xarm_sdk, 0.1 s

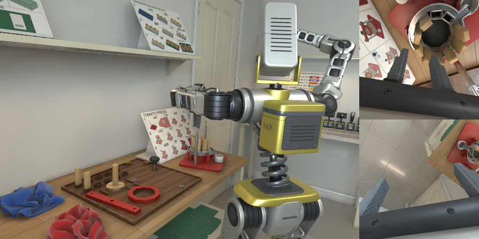R 378 -245 517, 0 0 -100, 0 100 0, 110. L 578 109 204, 0 0 -100, -100 -7 0, 36. Base. Camera -788 583 522, 95 -26 -20, -26 -97 4
right.set_servo_cartesian([378.0, -244.5, 517.5, 180.0, 0.0, 180.0])
right.set_gripper_position(850)
left.set_servo_cartesian([577.6, 108.9, 203.6, -179.7, 0.0, -85.9])
left.set_gripper_position(277)
base.move(0.0, 0.0, 0.0)

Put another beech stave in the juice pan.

right.set_servo_cartesian([378.0, -244.2, 517.6, 180.0, 0.0, 180.0])
left.set_servo_cartesian([554.7, 148.5, 223.4, -179.9, -0.2, -83.0])
base.move(-0.1, 0.0, 0.0)
